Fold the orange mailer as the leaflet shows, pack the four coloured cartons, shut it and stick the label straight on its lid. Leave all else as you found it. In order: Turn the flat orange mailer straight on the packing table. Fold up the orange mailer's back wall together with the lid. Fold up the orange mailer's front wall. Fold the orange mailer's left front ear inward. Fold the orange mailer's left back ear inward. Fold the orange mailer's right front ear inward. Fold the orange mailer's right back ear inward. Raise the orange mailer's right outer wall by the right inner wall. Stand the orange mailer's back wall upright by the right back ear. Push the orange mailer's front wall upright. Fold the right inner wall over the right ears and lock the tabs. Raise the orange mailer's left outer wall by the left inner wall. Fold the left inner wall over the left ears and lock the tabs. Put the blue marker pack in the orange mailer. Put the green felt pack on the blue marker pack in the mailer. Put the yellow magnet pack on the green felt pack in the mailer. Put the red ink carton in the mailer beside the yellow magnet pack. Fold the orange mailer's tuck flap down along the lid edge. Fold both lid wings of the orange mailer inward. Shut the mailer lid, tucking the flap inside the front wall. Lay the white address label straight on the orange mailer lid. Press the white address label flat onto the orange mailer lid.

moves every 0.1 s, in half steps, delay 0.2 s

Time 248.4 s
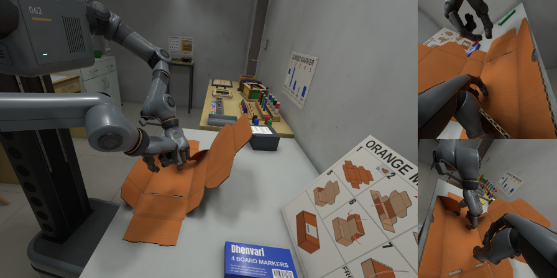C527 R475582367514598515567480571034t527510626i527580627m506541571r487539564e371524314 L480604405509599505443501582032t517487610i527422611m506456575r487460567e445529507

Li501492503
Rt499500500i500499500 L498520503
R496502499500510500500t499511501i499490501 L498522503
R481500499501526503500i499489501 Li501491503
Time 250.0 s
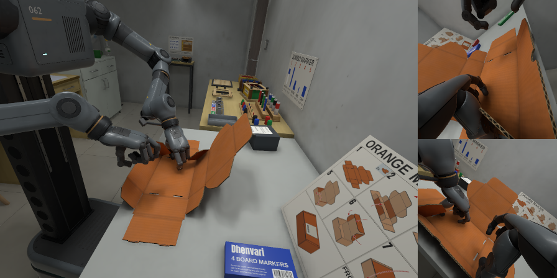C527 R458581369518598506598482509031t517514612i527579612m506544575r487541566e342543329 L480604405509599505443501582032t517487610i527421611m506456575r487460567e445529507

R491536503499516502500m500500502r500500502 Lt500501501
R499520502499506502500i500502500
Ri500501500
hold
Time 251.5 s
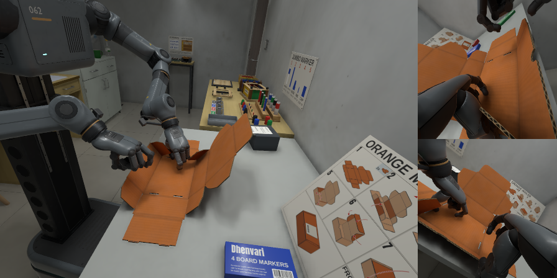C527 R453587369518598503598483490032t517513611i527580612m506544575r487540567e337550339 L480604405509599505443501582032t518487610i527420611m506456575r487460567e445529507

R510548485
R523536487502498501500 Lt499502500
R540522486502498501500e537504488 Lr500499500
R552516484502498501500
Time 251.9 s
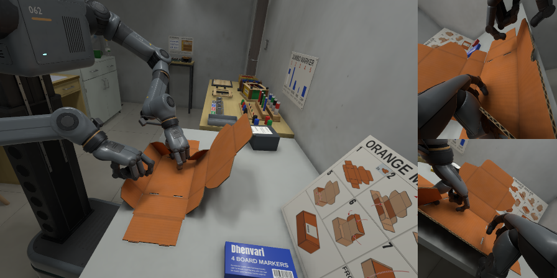C527 R454594367518598503598483491032t517513611i527580612m506544575r487540567e336550340 L480604405509599505443501582033t517487610i527420611m506456575r487460567e445529507

R539526459507498507500 Lt500501500
R519542428516498515500
R514540428518498519500 Li501488504
R526526450520498520500 Li501489504
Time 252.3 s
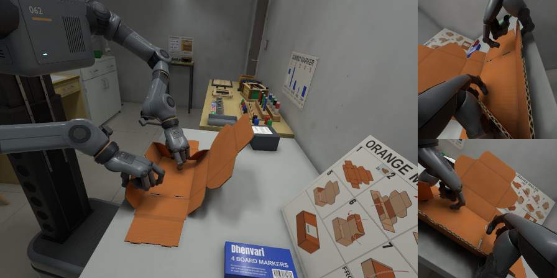C527 R462599361514599507599487492033t517512611i527580612m506544575r487540567e344550337 L480604405509599504443502582035t517488610i527418611m506456575r487460567e445529507

R546506478513498516500 Lt501500500
R565492500 Lt501499500i501491503
R566490524t500500499
R558494543 Li501491503
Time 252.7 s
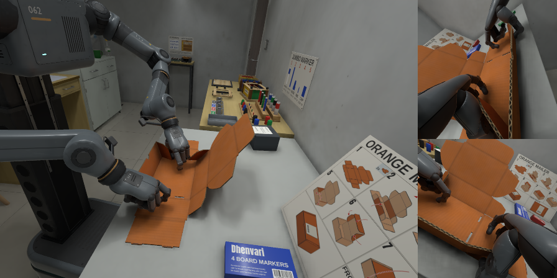C527 R468602353502598518600500493033t517512611i527580612m506544575r487540567e354544328 L480604405510599504443502582035t517489610i527417612m506456575r487460567e445529507

R541504558 Li501492503
R523514566497500501500
R504518563 Li501493503
R491516557499502497500 Lr500501501
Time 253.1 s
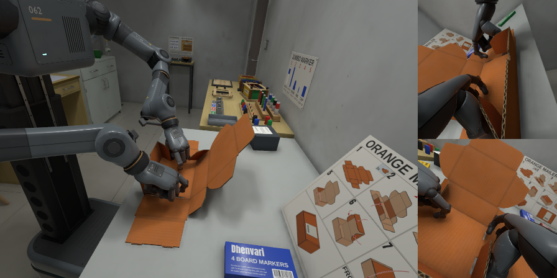C527 R478602363501598518600500493033t516512610i527580612m506544575r487540567e365547332 L480604405510599504444502582034t517488610i527418612m506456575r487460567e445529507

R484514542499502494500 Li501494503
R483508525499502494500t502500501
R489504512
R497504501 Li500495503
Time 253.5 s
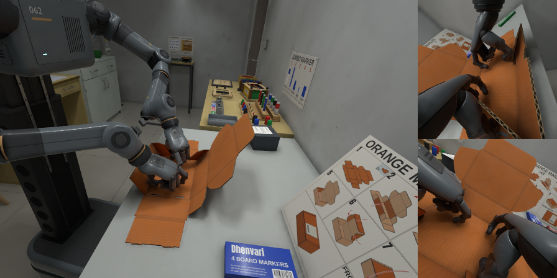C527 R476604374504599517600497492032t517513610i527580612m506544575r487540567e365552338 L480604405510599504444502582034t518488610i527418612m506456575r487460567e445529507

R508502484502498501500 Lr500499499
R518498462502494504500 Li500496503
R522494431504488505500e524458446
R519494407502482504500
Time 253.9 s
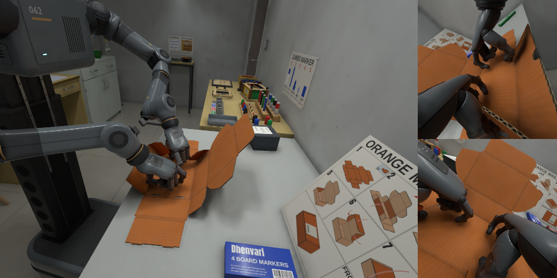C527 R475604373504598517600498493032t518513610i527580612m506544575r487540567e363553338 L480604405510599504443502582034t518488610i527418612m506456575r487460567e445529507

R511496392501478503500t499499500 Li500497503
R505500391501478503500
R515502395502474501500t499500500
R532504404502472501500
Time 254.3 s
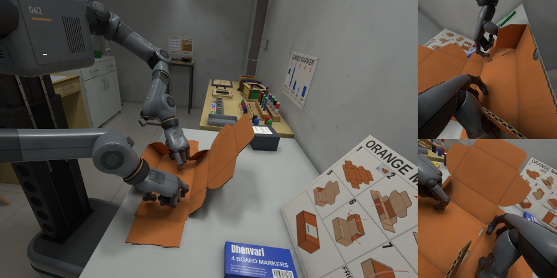C527 R478603353499598518600500507033t518512611i527580612m506544575r487540567e368542326 L480604404510599504443502582034t518488610i527419612m506456575r487460566e445529507

R563504427500476500500 Li500497503
R584508460500482500500
R569510515 L498524506r500500501
R537508563 Li500497503
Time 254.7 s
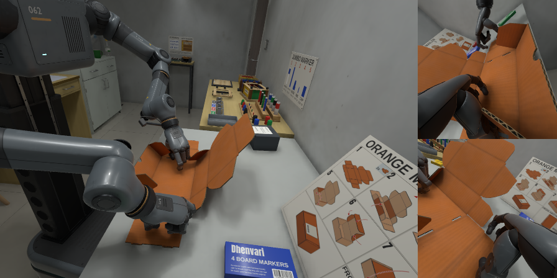C527 R487603335496598518597500524032t517513611i527580612m506544575r487540567e378532320 L480604404510599504443502582033t518488610i527419612m506456575r487460566e445529507

R496496567498502499500 L497524508
R463480545499506497500
R447476532502514494500
R446482538503522488500
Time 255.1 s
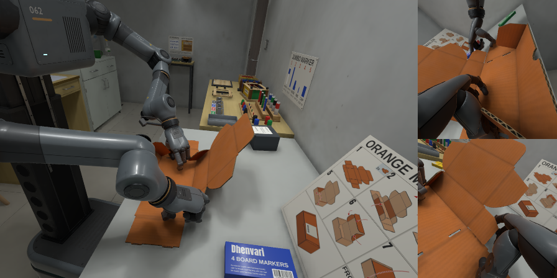C527 R492602345496598518597500526033t517513611i527580612m506544575r487540567e386534325 L480604404509599504444502583033t518488610i527419612m506456575r487460567e445529507

R458492542503526481500
R470502542504526476500
R477512538503524473500 Lr500500499
R480516534502522475500
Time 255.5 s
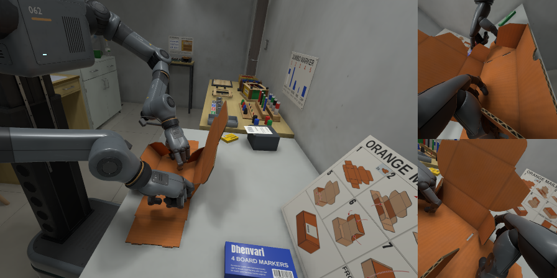C527 R482599352509598519599489510033t517513611i527580612m506544575r487540567e369538323 L480604404510599504443502582033t518488610i527419612m506456575r487460567e445529507

R482516531501518488500i500499500
R487512527501512506500 Lt499500500i500497503
R492512526502506523500
R492510526502500533500
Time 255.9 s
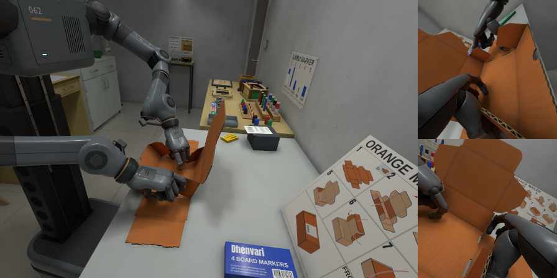C527 R478601359523596518597477495033t517513611i527580612m506544575r487540567e356550335 L480604404510599504443502582033t518488610i527419612m506456575r487460566e445529507

R496508524502498537500 L498526506
R500510526501498539500 Lr500500501
R513508528497498537500
R527504532497496534500 Lt501500500i500498502
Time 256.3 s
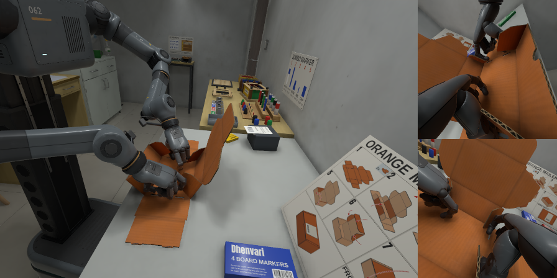C527 R476603365501598519600500494032t517513610i527580612m506544575r487540567e362550335 L480604404510599504443502582033t517488610i527420612m506456575r487460566e445529507

R527502525498496525500
R517502514498498513500t501499500
R508502506i500501500 Li500498503
R503502502 Lt501500501
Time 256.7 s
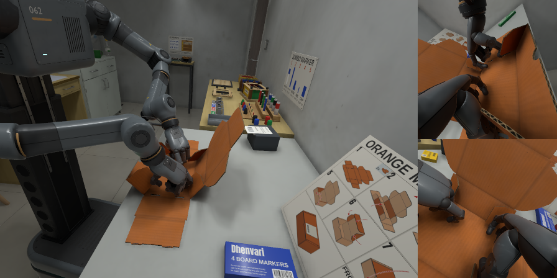C527 R479603371480596517598521496032t517513610i527579612m506544575r487540567e378548336 L480604404509599504444502583033t517487610i527419611m506456575r487460567e445529507

R499500504497500493500
R498498511497502483500t500500499
R493496517495504475500i500501500
R493494522497506469500
